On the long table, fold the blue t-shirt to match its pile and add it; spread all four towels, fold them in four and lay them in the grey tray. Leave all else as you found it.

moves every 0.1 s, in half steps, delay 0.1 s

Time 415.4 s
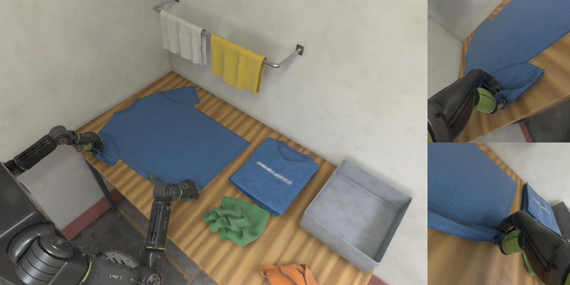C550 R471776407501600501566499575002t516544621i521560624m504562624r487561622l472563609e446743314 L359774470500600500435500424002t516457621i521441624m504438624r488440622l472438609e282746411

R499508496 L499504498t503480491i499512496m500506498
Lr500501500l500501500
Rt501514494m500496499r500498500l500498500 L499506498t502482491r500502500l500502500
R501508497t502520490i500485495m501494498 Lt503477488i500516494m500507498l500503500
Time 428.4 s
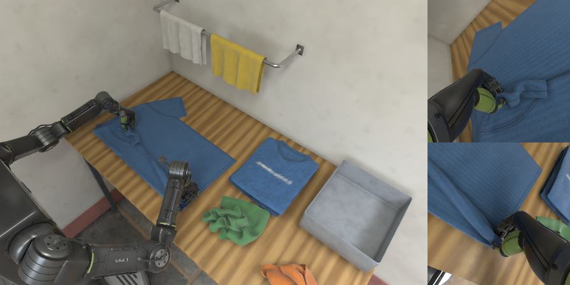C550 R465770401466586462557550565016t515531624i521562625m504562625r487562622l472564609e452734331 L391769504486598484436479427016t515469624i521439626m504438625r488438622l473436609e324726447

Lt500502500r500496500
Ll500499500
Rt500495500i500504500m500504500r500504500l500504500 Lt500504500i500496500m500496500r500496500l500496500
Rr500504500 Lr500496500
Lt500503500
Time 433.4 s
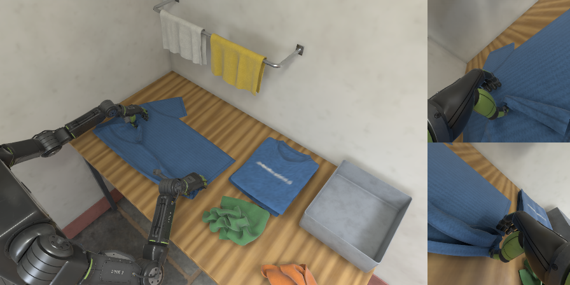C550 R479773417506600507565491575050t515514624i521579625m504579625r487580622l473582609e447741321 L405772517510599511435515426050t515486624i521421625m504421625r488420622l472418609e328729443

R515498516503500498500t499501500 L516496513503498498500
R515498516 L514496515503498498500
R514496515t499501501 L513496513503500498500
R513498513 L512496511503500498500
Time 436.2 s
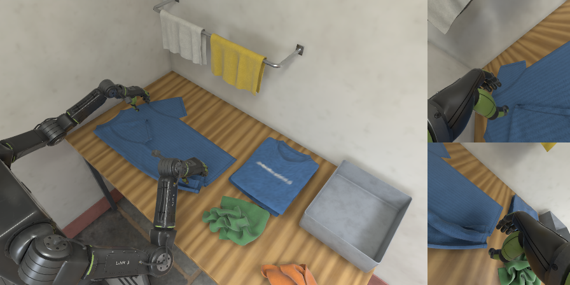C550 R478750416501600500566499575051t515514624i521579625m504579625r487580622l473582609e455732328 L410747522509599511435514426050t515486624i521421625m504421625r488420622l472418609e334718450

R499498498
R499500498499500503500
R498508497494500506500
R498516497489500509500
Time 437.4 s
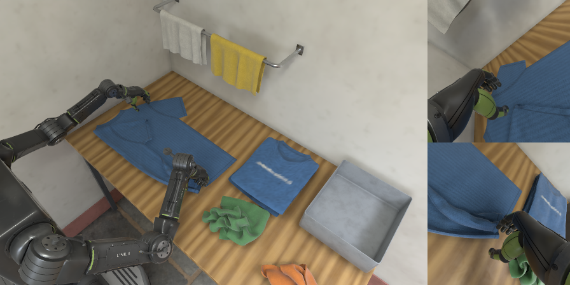C550 R477765414478594475562533571051t515514624i521579625m504579625r487580622l473582609e453730337 L410747522509599511435514426050t515486624i521421625m504421625r488420622l472418609e334718450

R498526497
R498520497498500501500
R498512497
hold
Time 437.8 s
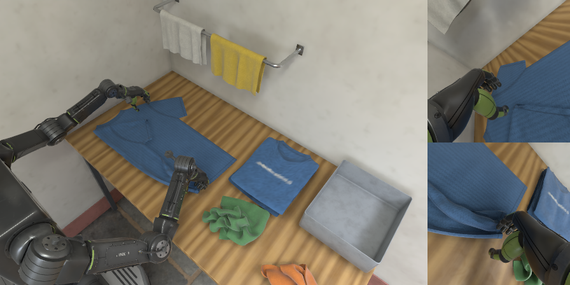C550 R476770414477594474561535571051t515514624i521579625m504579625r487580622l473582609e452731337 L410747522509599511435514426050t515486624i521421625m504421625r488420622l472418609e334718450

hold
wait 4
R501500497
R501502497
R499504498
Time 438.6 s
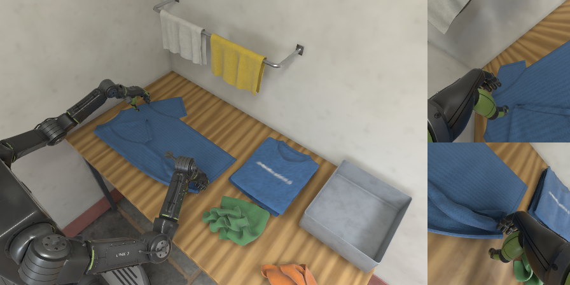C550 R476770414477594474561535571051t515514624i521579625m504579625r487580622l473582609e452731337 L410747522509599511435514426050t515486624i521421625m504421625r488420622l472418609e334718450

hold
R499502498
R499502498
R498502497
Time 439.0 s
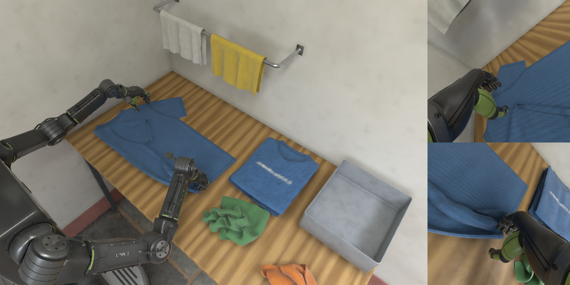C550 R476771414477594474561535571051t515514624i521579625m504579625r487580622l473582609e452731337 L410747522509599511435514426050t515486624i521421625m504421625r488420622l472418609e334718450

R495502492
R488502486
R486500483i501500501
R486500483
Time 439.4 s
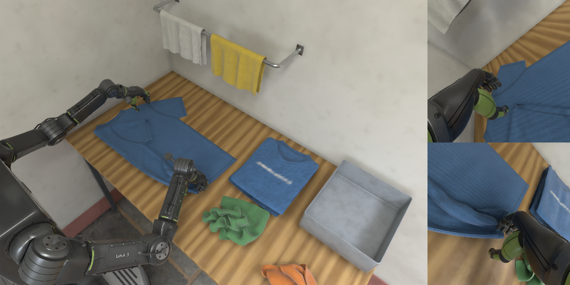C550 R475772412477594474561535571051t515514624i521579625m504580625r487580622l473582609e452733335 L410747522509599511435514426050t515486624i521421625m504421625r488420622l472418609e334718450

R486500483
R486502483
R486502483
R486502483
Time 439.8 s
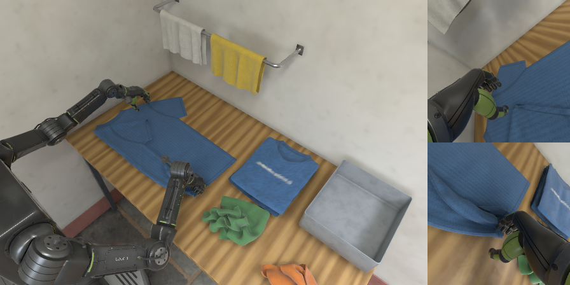C550 R472772409477594474562534571051t515514624i522579626m504580625r487580622l473582609e451735331 L410747522509599511435514426050t515486624i521421625m504421625r488420622l472418609e334718450

R486502483i500500499
R486502483
R486502483i499500499
R486502483m501500500
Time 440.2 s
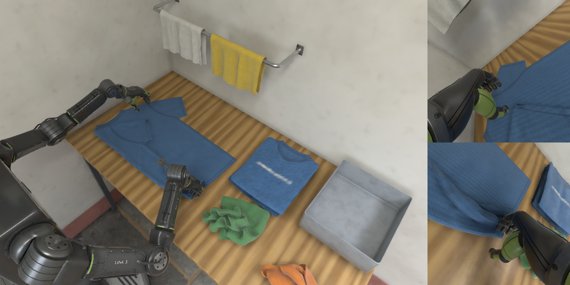C550 R469772406477594474562534571051t515514624i522579625m504579625r487580622l473582609e451737328 L410747522509599511435514426050t515486624i521421625m504421625r488420622l472418609e334718450

R486500483
R486502483
R485502481
R485502481i500500501
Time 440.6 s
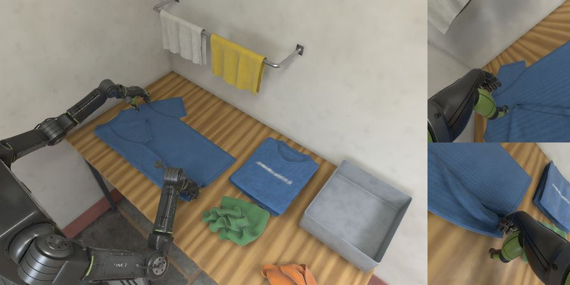C550 R466772402477594474562534571051t515514624i521579625m504579625r487580622l473582609e450738325 L410747522509599511435514426050t515486624i521421625m504421625r488420622l472418609e334718450

R486502483
R486502483
R485502481
R486504483
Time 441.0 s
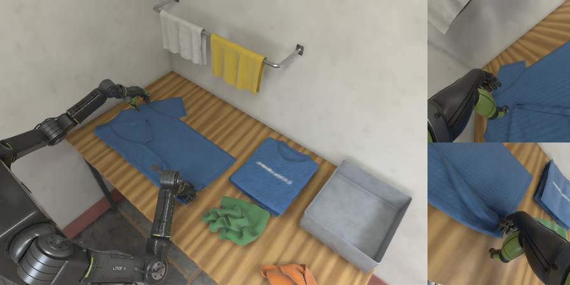C550 R464772400478594474562534571051t515514624i521580626m504579625r487580622l473582609e449739322 L410747522509599511435514426050t515486624i521421625m504421625r488420622l472418609e334718450

R491504487
Rm499500500
hold
Ri500499500
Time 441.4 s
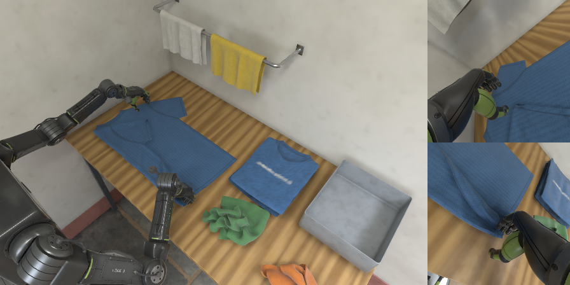C550 R462772398477594475562534571050t515514624i521579626m504579625r487580622l473582609e449740320 L410747522509599511435514426050t515486624i521421625m504421625r488420622l472418609e334718450

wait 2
R496502493m500501500
R493502490
R493502490
R493502490m501501500
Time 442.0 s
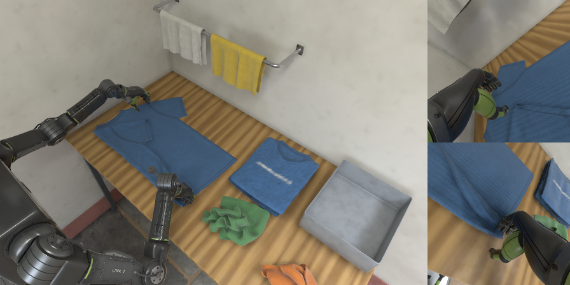C550 R462772397477594474562534571050t515514624i521579626m504579625r487580622l473582609e449740320 L410747522509599511435514426050t515486624i521421625m504421625r488420622l472418609e334718450

R492502491
R491502489
hold
hold
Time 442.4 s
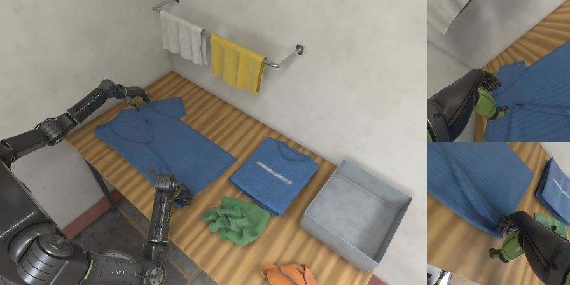C550 R460772396477594474561534571051t515514624i521579626m504580625r487580622l473582609e448741318 L410747522509599511435514426050t515486624i521421625m504421625r488420622l472418609e334718450

hold
R497490495500500500500i501500499
R495476492502500499500
R496466493503502498500
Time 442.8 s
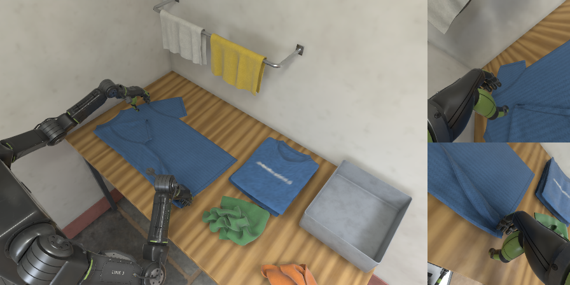C550 R460771395478594475562534571051t515514624i521579625m504580625r487580622l473582609e449740318 L410747522509599511435514426050t515486624i521421625m504421625r488420622l472418609e334718450

R495460496504502495500i499500500m500499500
R492456503506500494500i499500501
R489456509509500492500
R486458519511500491500
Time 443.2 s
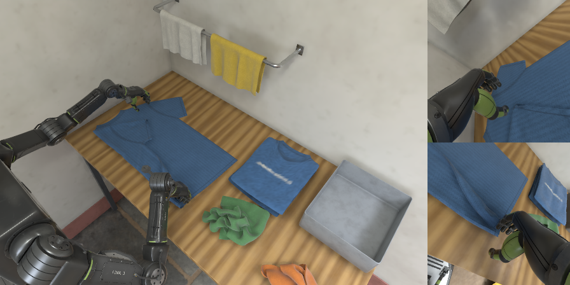C550 R459762396481596478563529572051t515514624i521579625m505579625r487580622l473582609e450739319 L410747521509599511435514426050t515486624i521421625m504421625r488420622l472418609e334718450

R483460525511500491500
R480466532509500492500
R480474535507500493500
R481478534508500495500
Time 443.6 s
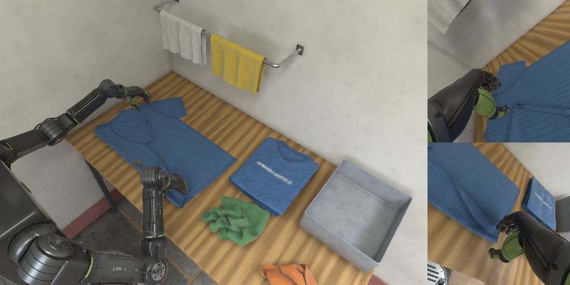C550 R455755403488598486565518574050t515514624i521579626m505579625r487580622l473582609e449739325 L410747522509599511435514426050t515486624i521421625m504421625r488420622l472418609e334718450

R483484528507500496500
R491490515
hold
R499498498
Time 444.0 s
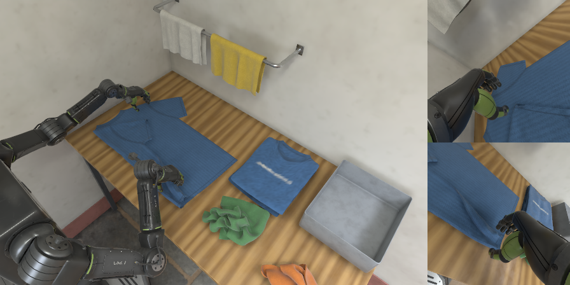C550 R453753408491599489566515574050t515514624i521579626m505579625r487580622l473582609e448738329 L410747522509599511435514426050t515486624i521421625m504421625r488420622l472418609e334718450

hold
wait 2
R497500507503500498500i500501500m499501500r500501500l500501500
R495500515508500495500t500499500i500502500m499502500r500502500l500502500
R493500519509500492500m500502500
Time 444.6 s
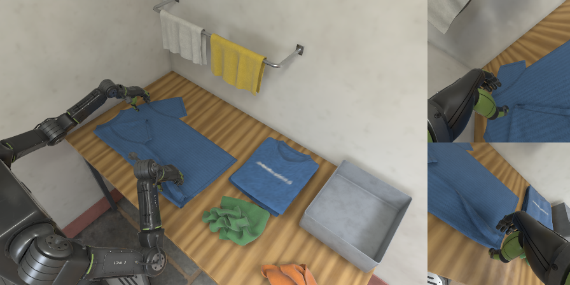C550 R453753410492599492566511575051t515514624i521580626m504580625r487581622l473583609e448739329 L410747522509599511435514426050t515486624i521421625m504421625r488420622l472418609e334718450

R493500519509500492500t500498500i500502500m500502500r500502500l500502500
R494502520507500493500l500501500
R493502519507500493500t500498500i500502500m500502500r500502500l500501500
R493502519510500493500l500501500
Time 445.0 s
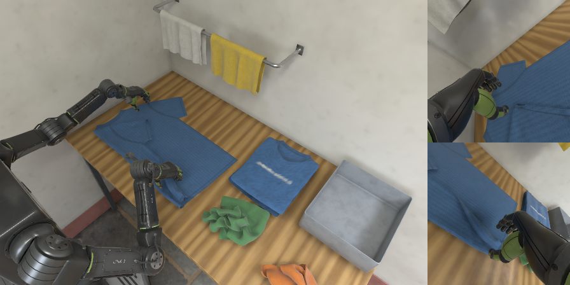C550 R452754414497600496566505575054t515512624i521582626m504582625r487582622l473585609e446740331 L410747522509599511435514426050t515486624i521421625m504421625r488420622l472418609e334718450

R493504519510500493500t500498500i500502500m500502500r500502500l500502500
R494504520511500491500
R493506522511500491500t500497500i500502500m500502500r500502500l500502500
R490508521511500491500
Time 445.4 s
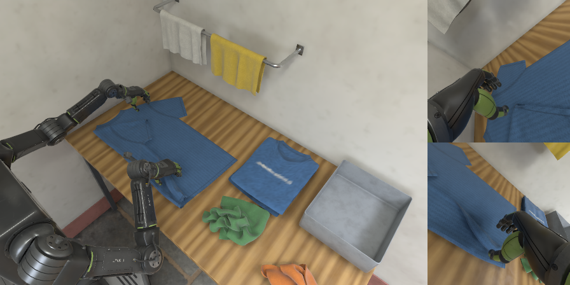C550 R451755419504600504566495575058t515510624i521584626m504584625r487584622l472587609e444741331 L410747522509599511435514426050t515486624i521421625m504421625r488420622l472418609e334718450

R490508521511500491500t500497500i500503500m500503500r500503500l500502500
R490508521511500491500i500502500r500502500l500501500
R490510521513500491500t501497500i500503500m500503500r500503500l500502500
R488510522513500491500l500501500
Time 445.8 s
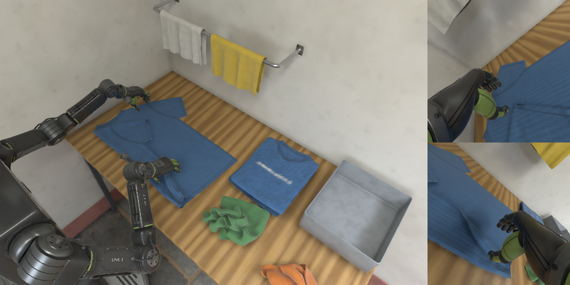C550 R449757425510599511565485574064t514508624i521586626m504586625r487587622l472589609e441743331 L410747522509599511435514426050t515486624i521421625m504421625r488420622l472418609e334718450

R487512520512500490500t500497500i500503500m500502500r500503500l500501500
R487512520512500490500m500502500l500501500
R485514522514500488500i500501500
R484518523512500490500
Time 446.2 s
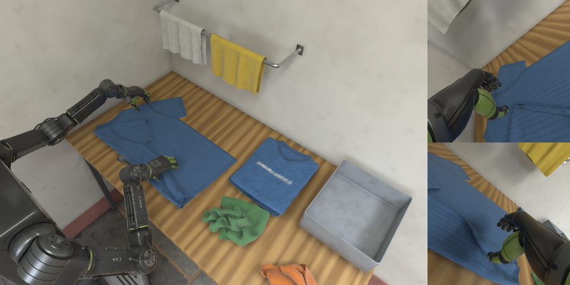C550 R446761431519596522563471572070t515505624i521589626m504589625r487590622l472590609e437745331 L410747522509599511435514426050t515486624i521421625m504421625r488420622l472418609e334718450

R482524524509500492500
R479526526509500492500
R479528526510500493500e482506509
R484524520510500493500
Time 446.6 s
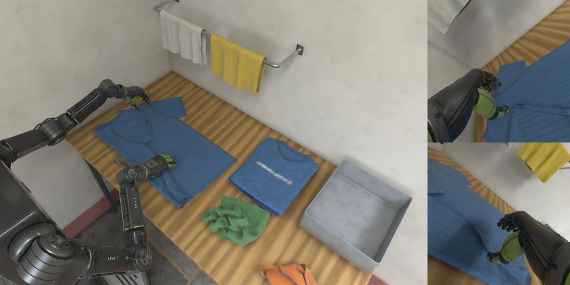C550 R442767437525593528561463570070t515504624i521589626m504589625r487590622l472590609e433747333 L410747522509599511435514426050t515486624i521421625m504421625r488420622l472418609e334718450

R493516514510500493500
R505510508
R520502501
R533498495
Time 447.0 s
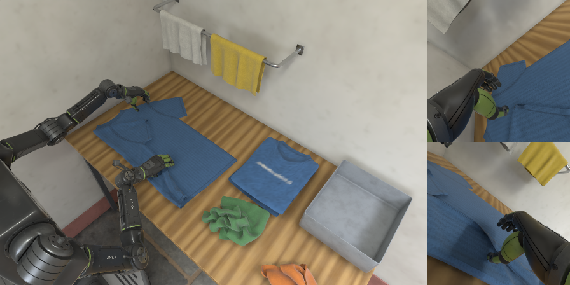C550 R443769440527591532560458568070t515504624i521589626m504589625r487590622l472590609e432748333 L410747522509599511435514426050t515486624i521421625m504421625r488420622l472418609e334718450

R542498491
R547498488
R547498488
R532496491
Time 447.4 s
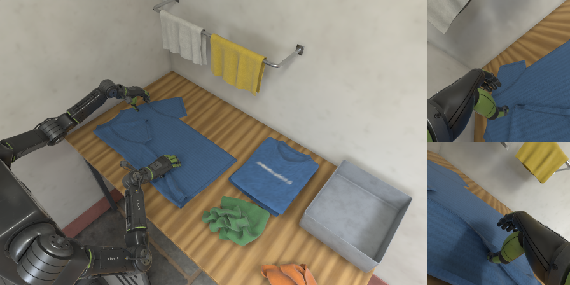C550 R451770438527591532560458568070t515504624i521589626m504589625r487590622l472590609e437746330 L410747522509599510435514426050t515486624i521421625m504421625r488420622l472418609e334718450

hold
hold
hold
hold
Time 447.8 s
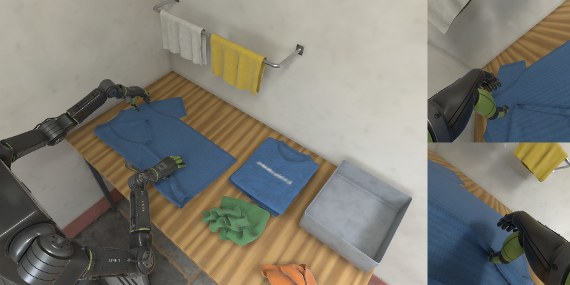C550 R454769438527591532560458568070t515504624i521589626m504589625r487590622l472590609e437746330 L410747522509599511435514426050t515486624i521421625m504421625r488420622l472418609e334718450

hold
R521500491501500497500
R541500485
R548498483e529486486
R545498485500500500500
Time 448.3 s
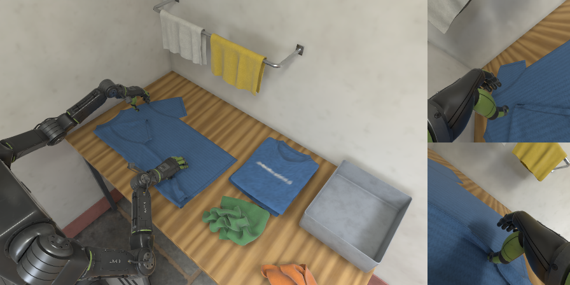C550 R461770436528590532560457568070t515504624i521589626m504589625r487590622l472590609e441744327 L410747522509599511435514426050t515486624i521421625m504421625r488420622l472418609e334718450

R541498485
R537498483
R537498483
R537498483
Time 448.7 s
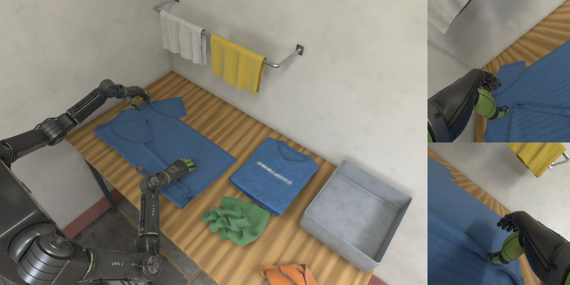C550 R468770433528590532560457568070t515504624i521589626m504589625r487590622l472590609e445742324 L410747522509599511435514426050t515486624i521421625m504421625r488420622l472418609e334718450

R535498484
R535496484
R535496484
R533496485
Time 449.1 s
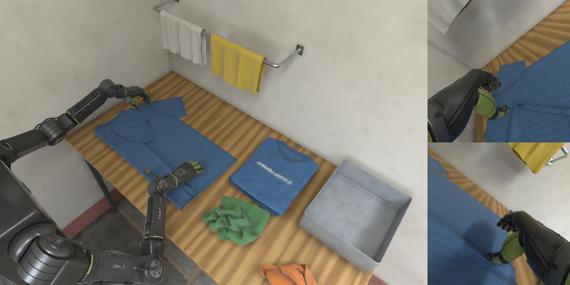C550 R476770430528590532560457568070t515504624i521589626m504589625r487590622l472590609e448741321 L410747522509599511435514426050t515486624i521421625m504421625r488420622l472418609e334718450

R533496485
R533496485
R533498485e519484492
R531498489
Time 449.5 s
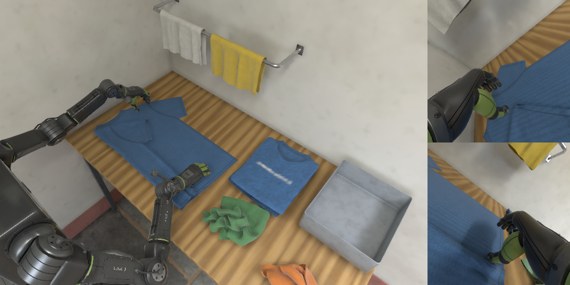C550 R485769427528590532560457568070t515504624i521589626m504589625r487590622l472590609e451738318 L410747522509599511435514426050t515486624i521421625m504421625r488420622l472418609e334718450

R523496492
R518496495
R516494499498500501500
R513490501497500502500
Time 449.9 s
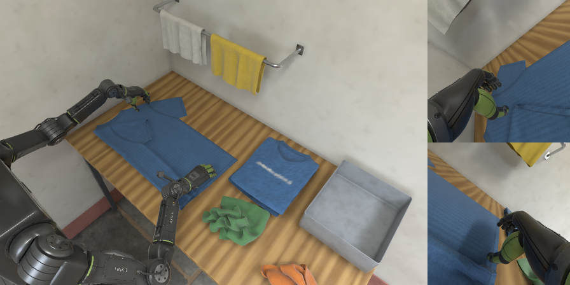C550 R489769426528591532560458568070t515504624i521589626m504589625r487590622l472590609e454736318 L410747522509599511435514426050t515486624i521421625m504421625r488420622l472418609e334718450

R511486502497500502500
R511482502497500502500
R510478501495500503500
R508474502
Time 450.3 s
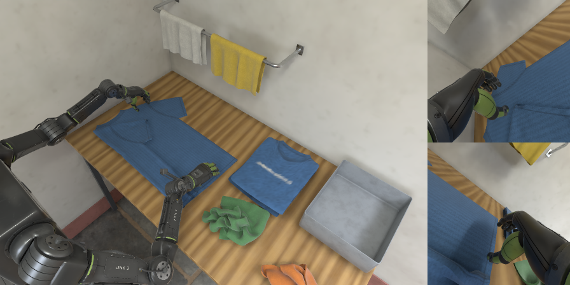C550 R492766427526592529561461569070t515504624i521589626m504589625r487590622l472590609e456733320 L410747522509599511435514426050t515486624i521421625m504421625r488420622l472418609e334718450

R508472505497500502500
R508472505497500502500
R508470505498500504500
R505472504498500504500
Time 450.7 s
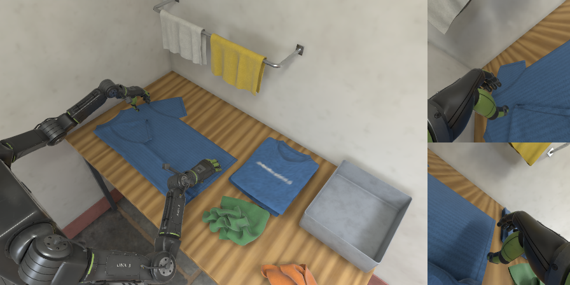C550 R494761428524593527561464570070t515504624i521589626m504589625r487590622l472590609e458730322 L410747522509599511435514426050t515486624i521421625m504421625r488420622l472418609e334718450

R504482502
R500492500
hold
hold
